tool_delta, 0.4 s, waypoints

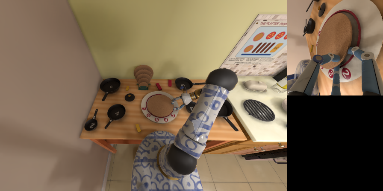R 228 649 433, -82 57 1, 57 82 0, 39, tips 0 6 135, 30 24 147, -30 23 148. Base. Head 0 52. Camera 703, 0 78 62, 100 0 0

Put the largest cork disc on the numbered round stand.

R500500500499500500476t500483507i491481495m509480495 B500500500
